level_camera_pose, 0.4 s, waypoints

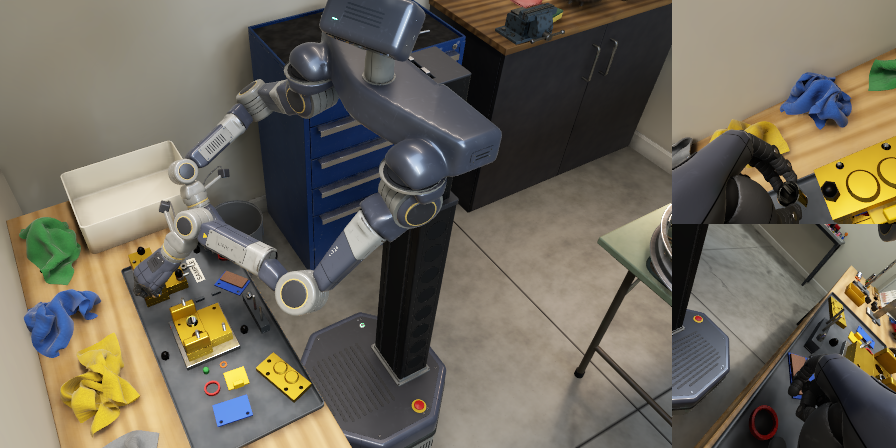R -313 1232 1140, 0 100 0, 63 0 -78, 28, tips 16 17 106, 16 77 107, 6 44 74, -10 40 66, -22 39 59. L -443 1160 948, -12 98 17, 82 0 57, 18, tips 15 -30 124, 24 -62 126, 5 -62 125, -10 -41 58, -21 -40 53. Base. Camera 1272, 0 71 71, 100 0 0
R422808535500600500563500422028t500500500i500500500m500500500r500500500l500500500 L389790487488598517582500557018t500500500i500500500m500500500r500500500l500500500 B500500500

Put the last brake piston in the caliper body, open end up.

Rl500499500 L404780474495598520596500528003t504473489i497516494m500513494r500499498l500499499
